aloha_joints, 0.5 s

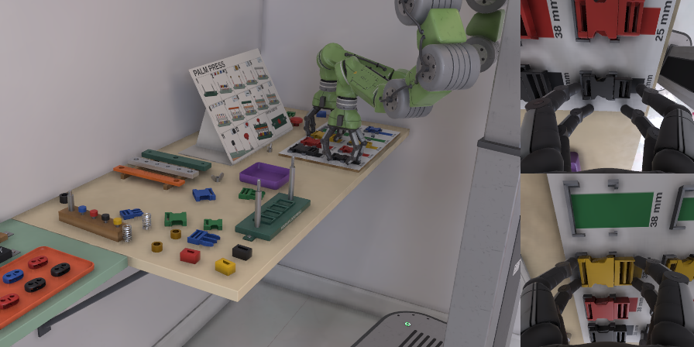R joints -9 0 41 62 46 -129 -135, 519 -125 25, 0 0 -100, -98 -19 0, 79, tips 18 -50 147, 18 45 147, -18 45 147, -18 -49 147. L joints -32 -40 80 55 39 -121 84, 363 30 26, -1 5 -100, -98 -19 0, 78, tips 18 49 147, 18 -45 147, -18 -29 147, -18 30 147. Torso joints 730. Base. Camera -516 1560 657, 57 -74 -37, -78 -62 4
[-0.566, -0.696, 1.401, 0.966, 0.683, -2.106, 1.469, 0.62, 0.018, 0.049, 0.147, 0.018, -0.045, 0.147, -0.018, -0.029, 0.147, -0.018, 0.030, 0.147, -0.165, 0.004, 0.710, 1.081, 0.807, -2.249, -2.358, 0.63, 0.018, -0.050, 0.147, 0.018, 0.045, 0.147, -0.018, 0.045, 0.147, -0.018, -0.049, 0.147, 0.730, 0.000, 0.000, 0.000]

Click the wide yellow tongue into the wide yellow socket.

[-0.564, -0.690, 1.400, 0.959, 0.685, -2.108, 1.467, 0.47, 0.018, 0.040, 0.146, 0.018, -0.034, 0.146, -0.018, -0.015, 0.144, -0.018, 0.015, 0.144, -0.163, 0.012, 0.705, 1.073, 0.807, -2.248, -2.361, 0.47, 0.018, -0.018, 0.142, 0.018, -0.002, 0.133, -0.018, -0.001, 0.133, -0.018, 0.001, 0.133, 0.730, 0.000, 0.000, 0.000]
